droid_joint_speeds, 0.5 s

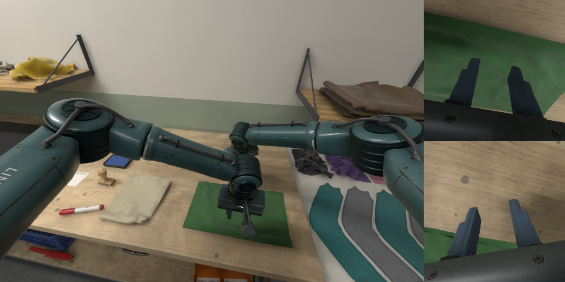R joints 92 15 -114 66 75 -61 -137, 638 -116 737, 40 -13 -91, 24 -94 24, 36. L joints 96 0 -112 93 86 -67 83, 409 -75 738, 16 -2 -99, 20 98 1, 36. Torso joints 500. Base. Head 0 34. Camera 118 0 1201, 83 0 -56, 0 -100 0

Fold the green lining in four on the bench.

[0.03, -0.02, 0.01, -0.14, 0.70, -0.29, 0.23, 0.68, 0.01, 0.00, 0.00, 0.00, 0.01, 0.00, 0.00, 0.67, -0.002, 0.000, 0.000, 0.000, 0.00, 0.00]
